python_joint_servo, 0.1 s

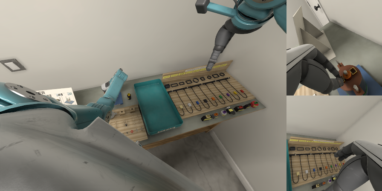R joints 90 5 -63 95 51 -112 73, 458 22 577, 0 0 -100, 100 0 0, 96, tips 15 -12 123, 21 106 124, 4 106 125. L joints 21 12 18 64 -35 -91 116, 378 536 144, 16 16 -97, 69 -72 -1, 0, tips 15 -37 124, 16 -59 125, 7 -45 62. Torso joints 592. Base. Camera 75 41 782, 51 33 -79, 55 -84 0
right.servo_j([1.567, 0.083, -1.092, 1.650, 0.896, -1.947, 1.270])
right.gripper.move(0.096)
right.move_thumb(0.015, -0.012, 0.123)
right.move_index(0.021, 0.106, 0.124)
right.move_middle(0.004, 0.106, 0.125)
left.servo_j([0.368, 0.217, 0.321, 1.121, -0.603, -1.597, 2.031])
left.gripper.move(0.000)
left.move_thumb(0.015, -0.037, 0.124)
left.move_index(0.016, -0.059, 0.125)
left.move_middle(0.007, -0.045, 0.062)
torso.move(0.592)
base.move(0.000, 0.000, 0.000)

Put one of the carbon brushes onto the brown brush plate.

left.servo_j([0.370, 0.217, 0.321, 1.111, -0.603, -1.591, 2.036])
left.move_thumb(0.018, -0.051, 0.119)
left.move_index(0.018, -0.045, 0.120)
